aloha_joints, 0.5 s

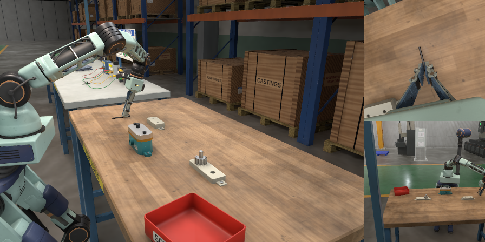R joints -12 63 56 74 -35 81 -126, 386 382 23, -34 -8 -94, -21 98 -1, 6. Torso joints 324. Base. Camera 373 -1008 431, 20 93 -31, 98 -21 0
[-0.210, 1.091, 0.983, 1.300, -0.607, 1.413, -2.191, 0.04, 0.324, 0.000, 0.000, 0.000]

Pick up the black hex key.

[-0.207, 1.077, 0.988, 1.298, -0.599, 1.429, -2.191, 0.00, 0.324, 0.000, 0.000, 0.000]
